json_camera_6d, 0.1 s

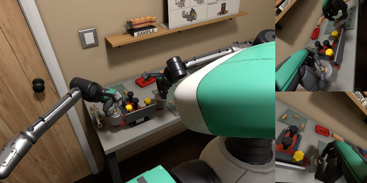R 106 15 774, 5 78 62, -17 -61 78, 10, tips 17 29 107, 18 65 108, 7 44 71, -10 40 63, -21 40 55. L -99 80 707, 6 78 62, -36 59 -72, 11, tips 18 -29 106, 18 -65 107, 7 -43 71, -10 -40 62, -21 -39 57. Base. Camera 627, -5 -79 -62
{"right": {"position": [0.106, 0.015, 0.774], "rotation": [-0.985, 0.139, -0.104, -0.167, -0.606, 0.778], "gripper": 0.010, "thumb": [0.017, 0.029, 0.107], "index": [0.018, 0.065, 0.108], "middle": [0.007, 0.044, 0.071], "ring": [-0.010, 0.040, 0.063], "little": [-0.021, 0.040, 0.055]}, "left": {"position": [-0.099, 0.080, 0.707], "rotation": [0.932, 0.182, -0.315, -0.359, 0.593, -0.721], "gripper": 0.011, "thumb": [0.018, -0.029, 0.106], "index": [0.018, -0.065, 0.107], "middle": [0.007, -0.043, 0.071], "ring": [-0.010, -0.040, 0.062], "little": [-0.021, -0.039, 0.057]}, "base": [0.000, 0.000, 0.000]}

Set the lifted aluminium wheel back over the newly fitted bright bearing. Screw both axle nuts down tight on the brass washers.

{"right": {"position": [0.107, 0.015, 0.774], "rotation": [-0.802, 0.397, -0.447, -0.596, -0.475, 0.647], "gripper": 0.011, "thumb": [0.017, 0.029, 0.107], "index": [0.018, 0.066, 0.108], "middle": [0.007, 0.043, 0.073], "ring": [-0.010, 0.040, 0.065], "little": [-0.020, 0.039, 0.058]}, "left": {"position": [-0.098, 0.080, 0.707], "rotation": [0.991, 0.034, -0.131, -0.123, 0.620, -0.775], "gripper": 0.011, "thumb": [0.018, -0.029, 0.106], "index": [0.017, -0.066, 0.107], "middle": [0.007, -0.043, 0.073], "ring": [-0.010, -0.040, 0.064], "little": [-0.021, -0.039, 0.058]}, "base": [0.000, 0.000, 0.000]}
